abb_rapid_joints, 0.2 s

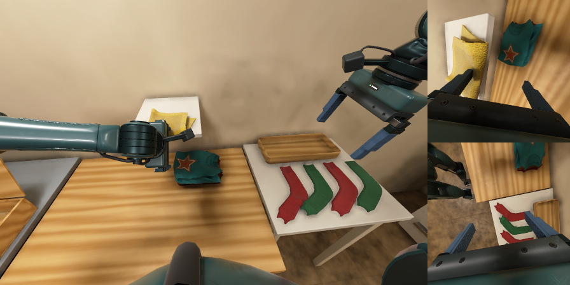R joints 139 79 -114 116 -66 96 -51, 362 -327 1217, 9 20 -97, 100 0 10, 108. L joints 101 33 -108 119 -134 71 3, 512 81 1092, 70 -7 -71, -71 7 -71, 108. Torso joints 497. Base. Head -8 40. Camera 113 -12 1434, 76 -11 -64, -14 -99 0
T_ROB_R: MoveAbsJ [138.6,79.0,-114.1,116.4,-65.5,95.7,-51.1], vmax, fine, tool0;
T_ROB_R: g_MoveTo 108.0;
T_ROB_L: MoveAbsJ [101.1,32.7,-108.4,118.7,-134.5,71.5,3.3], vmax, fine, tool0;
T_ROB_L: g_MoveTo 108.4;
Set_torso [496.9];
Set_base [0.0,0.0,0.0];
Set_head [-7.9,40.1];

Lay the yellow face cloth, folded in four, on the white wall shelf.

T_ROB_R: MoveAbsJ [138.6,79.0,-114.1,116.3,-65.5,95.7,-51.1], vmax, fine, tool0;
T_ROB_L: MoveAbsJ [101.4,32.4,-108.1,118.1,-133.3,71.4,2.6], vmax, fine, tool0;
T_ROB_L: g_MoveTo 102.4;
Set_base [0.0,0.1,0.0];
Set_head [-7.9,40.2];
